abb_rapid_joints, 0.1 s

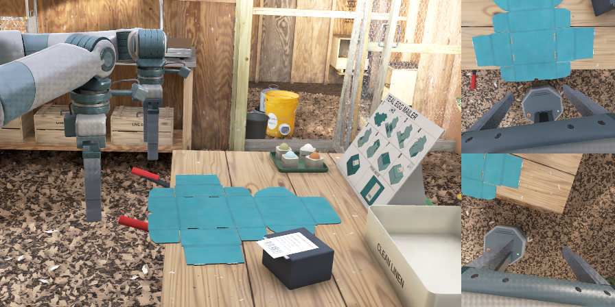R joints 128 80 -110 133 -74 98 -128, 390 -412 1085, 0 0 -100, 0 -100 0, 128. L joints 92 14 -81 105 -86 99 -89, 523 -17 1047, 0 0 -100, 0 -100 0, 128. Torso joints 718. Base. Camera 416 -1361 1510, 22 92 -33, 98 -21 5
T_ROB_R: MoveAbsJ [128.1,80.4,-110.4,132.7,-73.9,98.3,-127.6], vmax, fine, tool0;
T_ROB_R: g_MoveTo 128.0;
T_ROB_L: MoveAbsJ [91.9,14.4,-80.6,105.1,-85.7,99.1,-88.8], vmax, fine, tool0;
T_ROB_L: g_MoveTo 128.0;
Set_torso [718.2];
Set_base [0.0,0.0,0.0];

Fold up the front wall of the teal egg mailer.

T_ROB_R: MoveAbsJ [128.3,80.8,-110.3,133.0,-73.9,98.6,-127.7], vmax, fine, tool0;
T_ROB_L: MoveAbsJ [92.0,14.2,-80.6,105.4,-85.6,99.2,-88.3], vmax, fine, tool0;
Set_base [13.8,19.5,-1.6];
